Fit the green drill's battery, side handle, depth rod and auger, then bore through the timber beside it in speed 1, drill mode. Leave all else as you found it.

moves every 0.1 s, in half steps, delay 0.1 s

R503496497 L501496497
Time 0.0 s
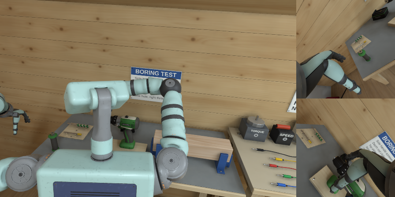C526 R454630464500600500500500600081t513490603i518589604m503590605e529575430 L358635435500600500500500400081t513510603i518411604m503410605e335626352

Le498516512
R501498497e496502501 Le498538527
R502498499 Le499554541
Le502552542
Le505550545
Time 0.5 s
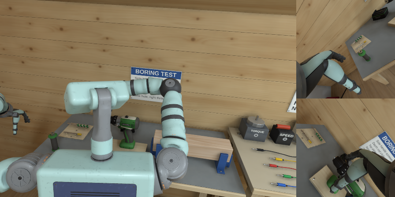C526 R454630464500600500500500600081t513490603i518589604m503590605e529575430 L358635436500600500500500400081t513510603i518411604m503410605e335636359

Le507552551
Le511550554
Le513544553
Le513532542
hold
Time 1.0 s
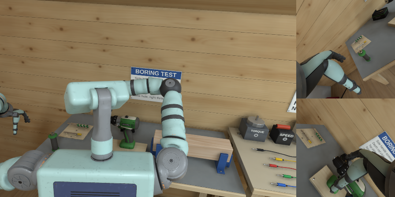C526 R454630464500600500500500600081t513490603i518589604m503590605e529575430 L358635436500600500500500400081t513510603i518411604m503410605e338648372

L503496497
hold
hold
R520496503 L519492514501504502500
R544494508 L539486532501508504500e496474527
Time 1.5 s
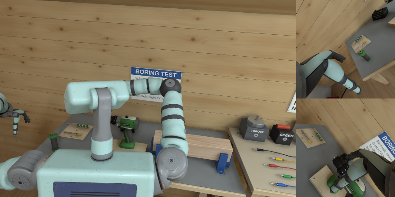C526 R456630464500600500500500600081t513490603i518589604m503590605e530575430 L360634437500600500499500400081t513510603i518411604m503410605e338647374

R571492515 L561482551504512505500
R587490517 L577478564505516507500
R594492519 L584476570505518507500e510460578
R594496519 L582478571506520504500e521468586
R592496519 L582482571506520504500e530480591
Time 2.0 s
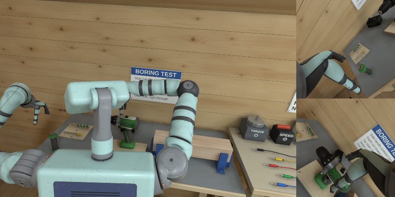C526 R478629470500600500500500600081t513490603i518589604m503590605e551577427 L379630455494600503484502401081t513510603i518411604m503410605e339635391

R589496518 L583488573507518506500e541492598
R577498515 L583492573507518506500e553504600
R560496510 L585494572507520506500e563512598
R539498506 L585496572507520506500e572518594
R520498503 L585496574507520506500e580520589
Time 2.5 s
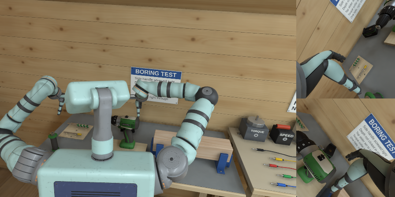C526 R497629474500600500500500600081t513490603i518589604m503590605e566580421 L401629476488599508467504406081t513510603i518411604m503410605e354634417

R508496499500500500500 L585496574507520506500e588520579
L585498572507518506500e593520571
L584498570507518506500
L585498572507520506500
L585496572507520506500
